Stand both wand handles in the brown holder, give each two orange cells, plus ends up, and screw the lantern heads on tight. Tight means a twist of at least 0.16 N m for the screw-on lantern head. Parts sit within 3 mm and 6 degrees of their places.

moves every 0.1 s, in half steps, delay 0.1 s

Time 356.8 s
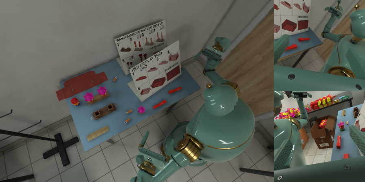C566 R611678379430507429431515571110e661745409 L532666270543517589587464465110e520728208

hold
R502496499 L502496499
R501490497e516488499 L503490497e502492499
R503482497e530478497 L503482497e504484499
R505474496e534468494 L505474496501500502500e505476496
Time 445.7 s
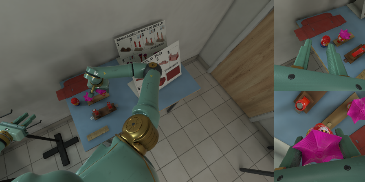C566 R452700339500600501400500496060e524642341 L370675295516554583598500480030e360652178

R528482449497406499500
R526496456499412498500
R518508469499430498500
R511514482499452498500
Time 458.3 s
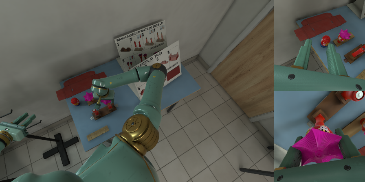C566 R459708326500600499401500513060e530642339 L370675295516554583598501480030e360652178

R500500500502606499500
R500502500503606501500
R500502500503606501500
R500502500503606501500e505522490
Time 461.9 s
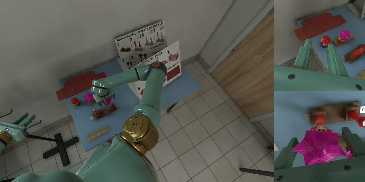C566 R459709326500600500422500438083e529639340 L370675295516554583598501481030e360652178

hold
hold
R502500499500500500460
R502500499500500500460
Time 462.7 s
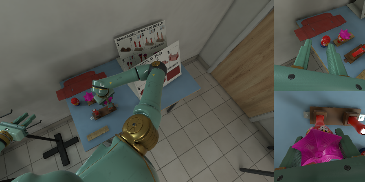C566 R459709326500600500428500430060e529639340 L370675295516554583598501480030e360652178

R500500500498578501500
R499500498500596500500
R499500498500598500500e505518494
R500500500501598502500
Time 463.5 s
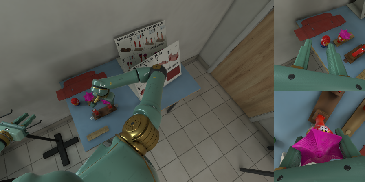C566 R459709326500600499409501542060e530644339 L370675295516554583598501480030e360652178

R498502501503598501500
R498502501503598501500
R501502502503598501500
R501502502503598501500
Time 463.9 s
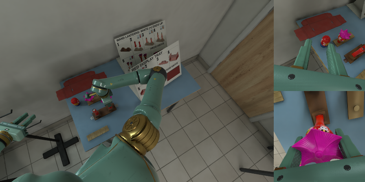C566 R459709326500600499460501592060e530646337 L370675295516554583598501480030e360652178

R501502502502598499500
R501502502504598499500
R501502502504594499500
R501502502504576499500e501524489
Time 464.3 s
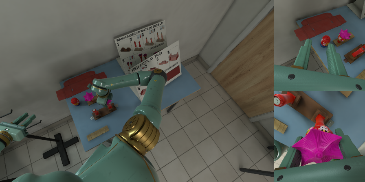C566 R459709326500600498531502595060e531650336 L370675295516554583598501481030e360652178

R501502502502554499500
R503502501502536499500
R503502501502524499500
hold
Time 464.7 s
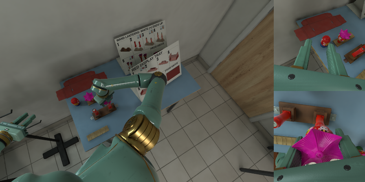C566 R459709326499600498568502574060e532653334 L370675295516554583598501480030e360652178

R503502501501506497500
hold
hold
R503502501502502499524
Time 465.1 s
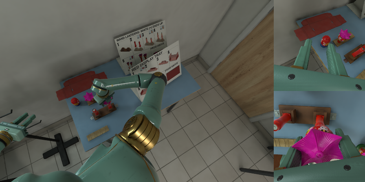C566 R459709326499600499571502570060e532653334 L370675295516554583598501481030e360652178

hold
hold
hold
R498496501
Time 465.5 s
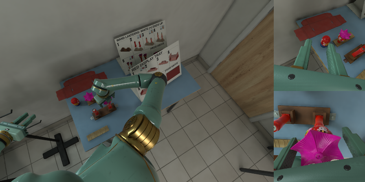C566 R459710326499600499572501570084e532653334 L370675295516554583598500480030e360652178

R490488509
R479478519
R466466532
R452456542
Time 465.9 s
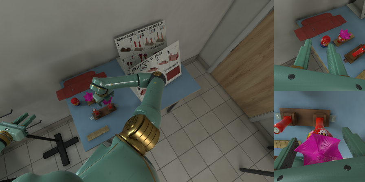C566 R457707329499600499572501570084e530653335 L370675295516554583598501481030e360652178

R442446549e441474525
R437442553502500499500e432466525
R433442554e430460524
R431444555e428460518
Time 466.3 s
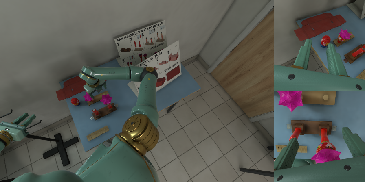C566 R446697339500600499572501570084e518648340 L370675295516554583598501481030e360652178

R429446554500500500500e427456514
R426450552500498500500e421458508
R421460550502486499500
R417474543503472501500
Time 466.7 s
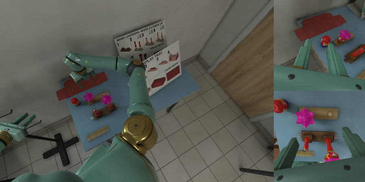C566 R430685350500600499571501570084e502639343 L370675295516554583598501481030e360652178

R419506523503452501500e419476488
R431542501503436501500
R463570476501436502500
R495586458500444500500
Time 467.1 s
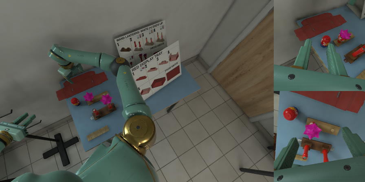C566 R413686356500600500545500589084e484635341 L370675295516554583598500481030e360652178

R518592450500454500500
R528588449501462502500
R533578452501470502500
R534568456500480500500
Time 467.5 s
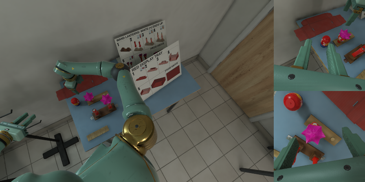C566 R415704347500600500512500599084e487644339 L370675295516554583598501480030e360652178

R528548468498490501500
R521532479498496501500
R512514490
R503504497
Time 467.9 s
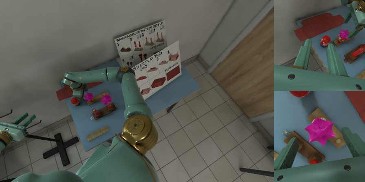C566 R421715340500600500502500600084e492649339 L370675295516554583598500480030e360652178

hold
hold
R502518499
R505538503
R508552504
